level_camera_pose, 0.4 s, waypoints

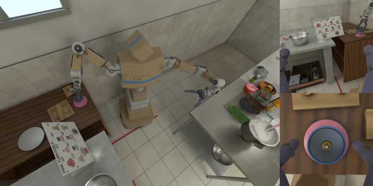R -544 1122 618, -31 93 -20, -54 1 84, 95, tips 0 -56 146, 0 55 147. L 475 867 498, -94 7 -34, -34 5 94, 126, tips 0 75 146, 0 -74 147. Base. Camera 1235, 6 85 52, 100 -7 0
R364780404469593480446501584095t500500500i500500500 L619717374406507466466505594126t500500500i500500500 B500500500

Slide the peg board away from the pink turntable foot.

R352777388466592480451500587095
